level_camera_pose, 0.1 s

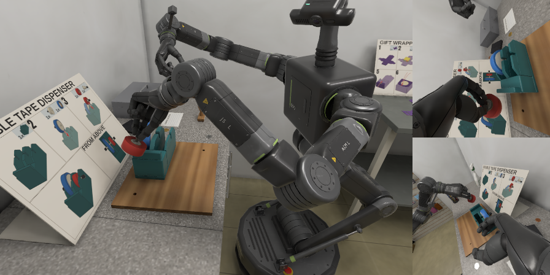R -95 264 855, 64 58 -51, -72 20 -67, 35, tips 15 22 125, 24 72 126, 6 72 125, -10 40 66, -21 39 60. L -163 323 529, -51 83 -23, 50 6 -87, 8, tips 15 -34 124, 23 -58 125, 6 -57 125, -10 -42 56, -22 -41 51. Base. Camera 513, 0 53 85, 100 -1 0
R476566464564558449428520433035t500500500i500500500m500500500r500500500l500500500 L459581382449583477550506413008t500500500i500500500m500500500r500500500l500500500 B500500500

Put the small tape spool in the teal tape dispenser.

L462580386438575476540504409000t502487496i499507497m499505497r499499499l501501501
